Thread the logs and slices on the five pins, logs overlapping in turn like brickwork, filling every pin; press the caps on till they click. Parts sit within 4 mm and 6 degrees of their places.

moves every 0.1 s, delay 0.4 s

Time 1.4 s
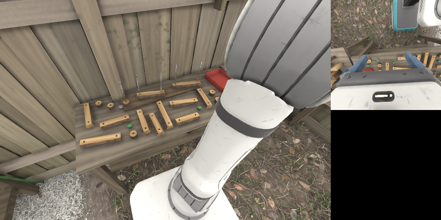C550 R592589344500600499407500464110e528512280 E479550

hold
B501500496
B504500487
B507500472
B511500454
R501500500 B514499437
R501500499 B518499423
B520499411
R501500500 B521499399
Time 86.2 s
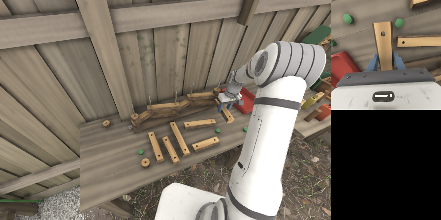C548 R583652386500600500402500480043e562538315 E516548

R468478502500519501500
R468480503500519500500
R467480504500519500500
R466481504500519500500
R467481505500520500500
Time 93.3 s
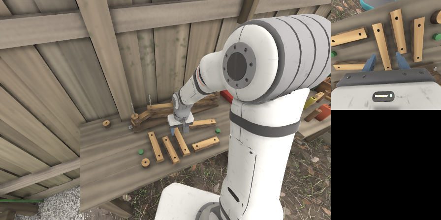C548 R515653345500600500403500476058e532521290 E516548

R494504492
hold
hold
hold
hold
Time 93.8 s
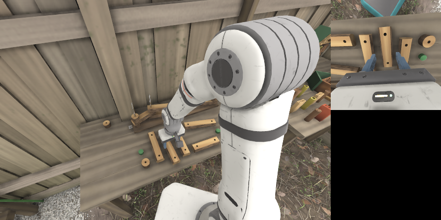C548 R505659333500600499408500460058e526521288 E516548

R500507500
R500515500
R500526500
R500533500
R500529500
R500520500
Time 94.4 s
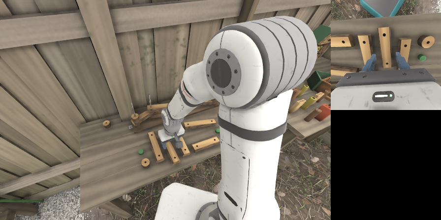C548 R505660333500600499408500460058e525522289 E516548

R500509500501500500500
hold
hold
hold
hold
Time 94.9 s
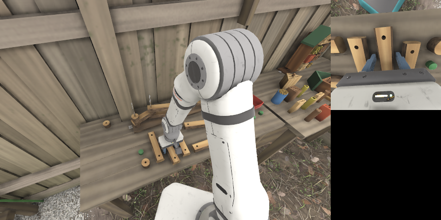C548 R505673332500600499408500460058e520529300 E516548

R500500500500500500473
hold
hold
hold
hold
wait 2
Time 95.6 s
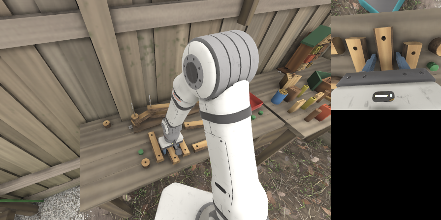C548 R505674333500600500408500460053e520529301 E516548

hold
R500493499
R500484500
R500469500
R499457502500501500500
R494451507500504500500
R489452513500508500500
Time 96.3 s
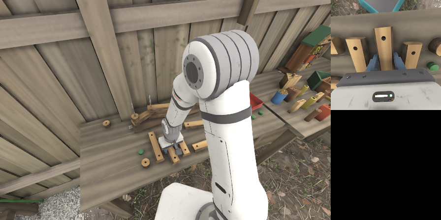C548 R505674332500600500408500460043e520529300 E516548

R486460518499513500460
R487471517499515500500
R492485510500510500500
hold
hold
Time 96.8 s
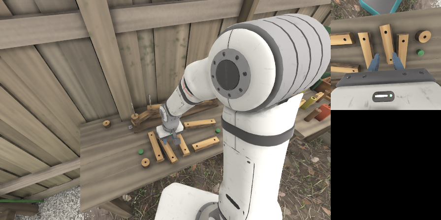C548 R503653335500600500406500465032e527520285 E516548

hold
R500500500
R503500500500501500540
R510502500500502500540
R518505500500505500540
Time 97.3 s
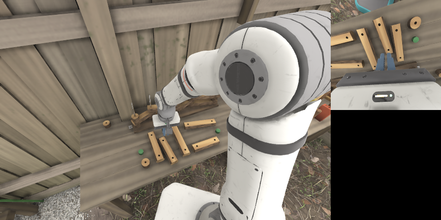C548 R499645340500600500402500479002e528519282 E516548

R524506500500511500540
R526506501500516500540
R524506500500519500540
R522506500500520500533
R521506500500520500500
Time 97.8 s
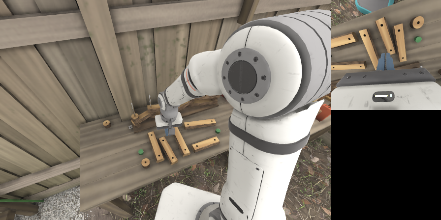C548 R503646340500600500402500482008e529519283 E516548

R521505501500519499500
R521505501500519499500
R521506500500519500500
R522506499500520500500
R522505500500520500500
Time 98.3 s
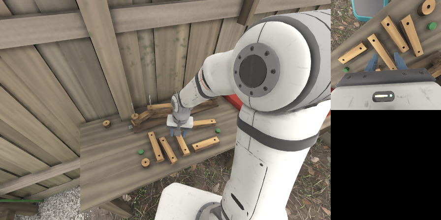C548 R515649340499600500401500515053e533518284 E516548

R521505501500519500500
R521506500500519500500
R521506500500519499500
R521505500500519499500
R521505500500520500500
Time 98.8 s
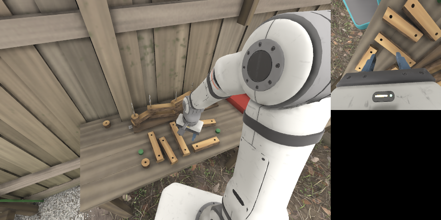C548 R526652340500600500412500548059e537519285 E516548

R521505500500520500500
R521505500500519500500
R522506500500519500500
R525507500500518500500
R526507501500515500500
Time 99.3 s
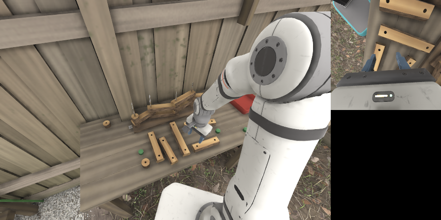C548 R537655340500600500434500575059e541519288 E516548

R523505501500509500500
R516504500500504499500
hold
hold
R500499500500500500500
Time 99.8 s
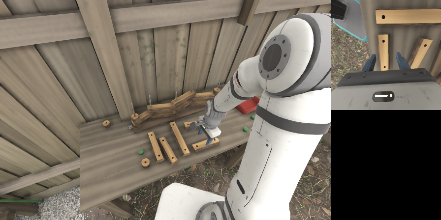C548 R549658340499600500462500593059e546521291 E516548

hold
hold
hold
R500507500
R500515500
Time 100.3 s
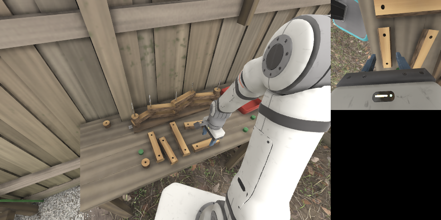C548 R553659340500600499465501594059e548521292 E516548

R500527500
R500533500
R500529500
R500519500
R500509500
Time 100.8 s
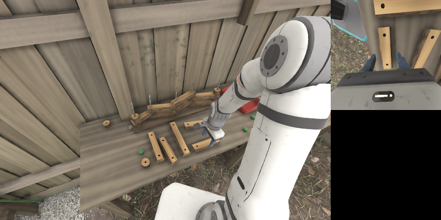C548 R553662340500600500465500594059e548523295 E516548

hold
R500500500
hold
R500500499500501500473
R500500500
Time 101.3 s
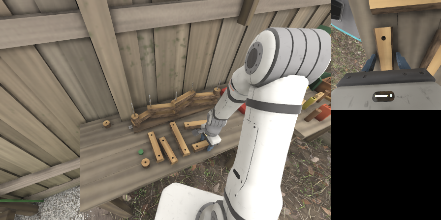C548 R553674340500600499465501594059e550529306 E516548

R500500500500500500500
hold
hold
hold
hold
hold
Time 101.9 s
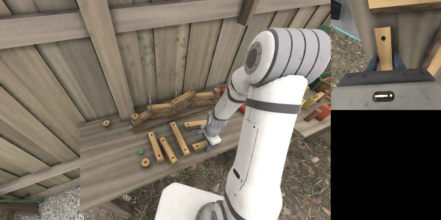C548 R553674340500600500466500594043e550529306 E516548

R500492500
R500483500
R499468500
R496457501
R487452506
R477453511500498500500
R467459516500496500500
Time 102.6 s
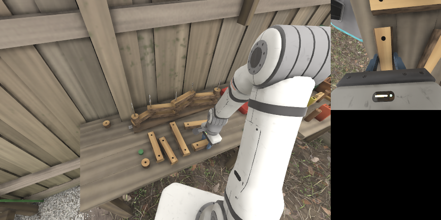C548 R553670340500600499466500594043e549527303 E516548

R461465518500495500500
R457471520500495500500
R455474521500494501500
R453477522500494501500
R453479522500494501500
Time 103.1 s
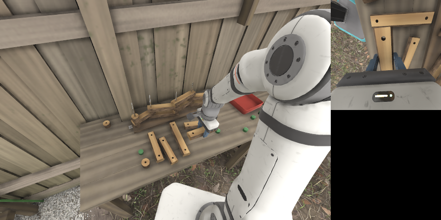C548 R543647345501600500463500593043e544518285 E516548

R452480522500493500500
R453479522500493500500
R453479522500493501500
R453480522500494501500
R452481522500494500500
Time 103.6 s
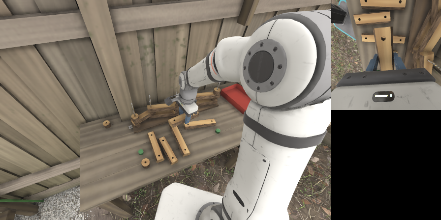C548 R519634357500600500453500588043e536518285 E516548

R451482522500494500500
R451484523500494501500
R452487523500494501500
R453491523501495500500
R455495521501496500500
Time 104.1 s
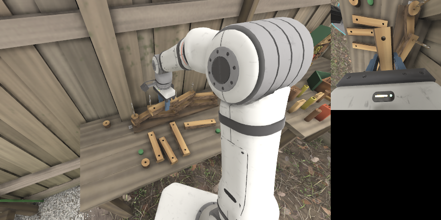C548 R494624368501600499443501582043e527522291 E516548

R466499515
R479501509
R491500504
hold
R500500500
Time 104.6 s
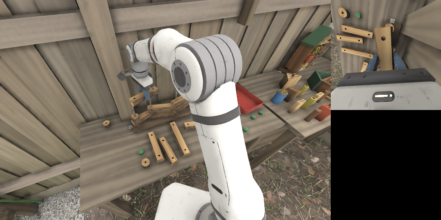C548 R470619379501600500436501577043e515531302 E516548

hold
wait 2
R500504500
R500508500
R500510500
R500510499
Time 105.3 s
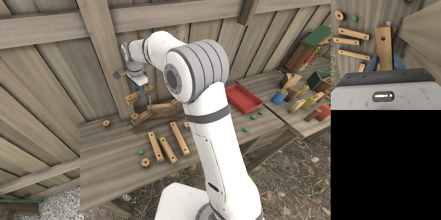C548 R466620381501600500436500577043e512534304 E516548

R500511499
R500515500
R500524500
R500535500
R500542500
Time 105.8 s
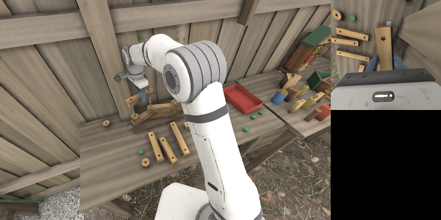C548 R466624381501600500436500577043e511535305 E516548

R500541500
R500532499
R500521499
R500510499
hold
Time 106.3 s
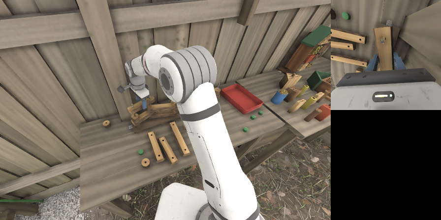C548 R466640381501600500436501577043e509539309 E516548

hold
R500500500500500500515
hold
hold
hold
hold
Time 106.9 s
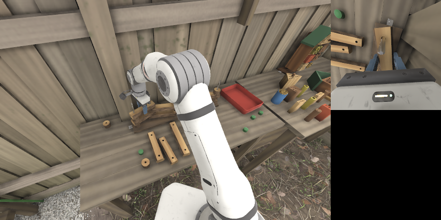C548 R466648381501600500436500577043e507542312 E516548

hold
R500496500
R500490500
R498483498
R495478494
R487479484500497500500
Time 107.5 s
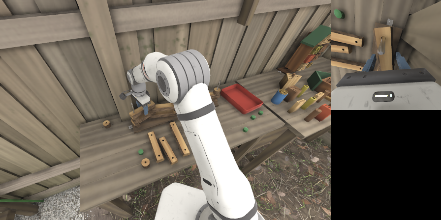C548 R466648381501600500436500577058e507542312 E516548

R477483473499494500500
R470489465499490500500
R466494461500486500500
R464499462500484500500
R461503465500484500500
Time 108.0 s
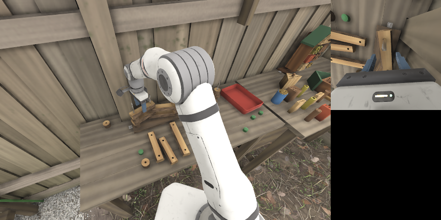C548 R464640378500600500435500576058e507539308 E516548

R458509474500484500500
R455515486500484500500
R455521500499484500500
R456524512499484501500
R460525521500488501500
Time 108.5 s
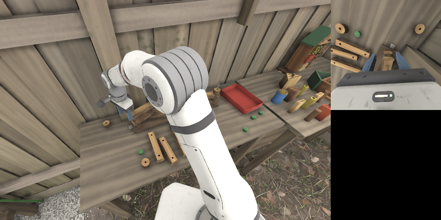C548 R446638360501600500419501558058e501536298 E516548

R463526526500493501500
R467526529500497500500
R470525530
R477520525
R484513518
